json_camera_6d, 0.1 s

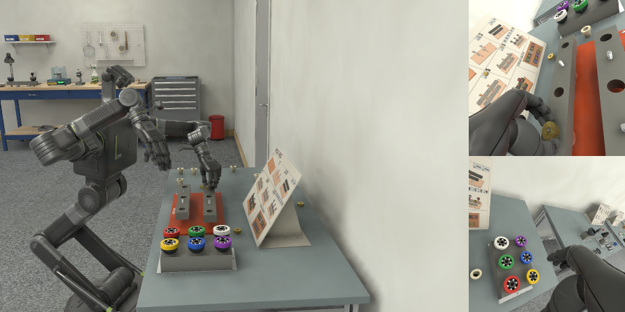R -254 21 1400, 0 96 27, 72 18 -67, 96, tips 15 -12 123, 21 106 124, 4 106 125, -13 107 122, -28 104 102. L -112 132 1865, 0 96 26, -62 -21 76, 25, tips 15 -26 125, 24 -66 125, 6 -66 125, -10 -40 66, -22 -39 59. Base. Camera 706, -1 -97 -26
{"right": {"position": [-0.254, 0.021, 1.400], "rotation": [0.697, -0.194, 0.690, 0.717, 0.183, -0.673], "gripper": 0.096, "thumb": [0.015, -0.012, 0.123], "index": [0.021, 0.106, 0.124], "middle": [0.004, 0.106, 0.125], "ring": [-0.013, 0.107, 0.122], "little": [-0.028, 0.104, 0.102]}, "left": {"position": [-0.112, 0.132, 1.865], "rotation": [-0.787, 0.163, -0.595, -0.617, -0.207, 0.759], "gripper": 0.025, "thumb": [0.015, -0.026, 0.125], "index": [0.024, -0.066, 0.125], "middle": [0.006, -0.066, 0.125], "ring": [-0.010, -0.040, 0.066], "little": [-0.022, -0.039, 0.059]}, "base": [0.000, 0.000, 0.000]}

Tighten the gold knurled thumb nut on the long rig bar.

{"right": {"position": [-0.255, 0.020, 1.400], "rotation": [0.698, -0.193, 0.690, 0.717, 0.182, -0.673], "gripper": 0.096, "thumb": [0.015, -0.012, 0.123], "index": [0.021, 0.106, 0.124], "middle": [0.004, 0.106, 0.125], "ring": [-0.013, 0.107, 0.122], "little": [-0.028, 0.104, 0.102]}, "left": {"position": [-0.112, 0.131, 1.864], "rotation": [-0.735, 0.180, -0.653, -0.678, -0.194, 0.709], "gripper": 0.009, "thumb": [0.017, -0.042, 0.120], "index": [0.023, -0.062, 0.123], "middle": [0.006, -0.062, 0.123], "ring": [-0.010, -0.040, 0.064], "little": [-0.021, -0.039, 0.058]}, "base": [0.000, 0.000, 0.000]}
